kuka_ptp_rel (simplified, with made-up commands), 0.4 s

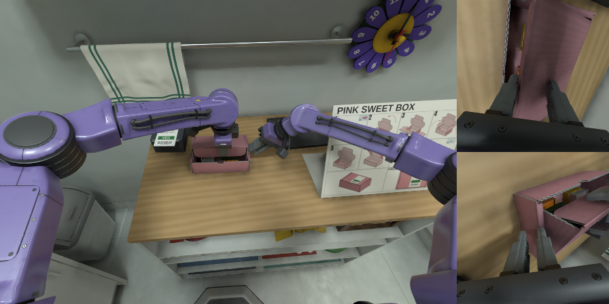R joints 92 48 78 92 -50 -57 48, 580 -121 919, 18 57 -80, -5 82 58, 16. L joints 105 12 73 81 -63 -86 4, 569 -11 954, 27 -1 -96, 96 0 27, 46. Torso joints 729. Base. Camera 124 -4 1441, 65 -4 -76, -5 -100 0

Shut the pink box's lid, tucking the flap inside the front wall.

R: PTP_REL {A1 0.08, A2 0.03, A3 -0.10, A4 0.22, A5 -0.19, A6 0.17, A7 0.15}
R: GRIP(15.5)
L: PTP_REL {A1 -1.04, A2 -0.43, A3 -0.25, A4 -0.83, A5 5.10, A6 -1.84, A7 -1.05}
L: GRIP(70.9)
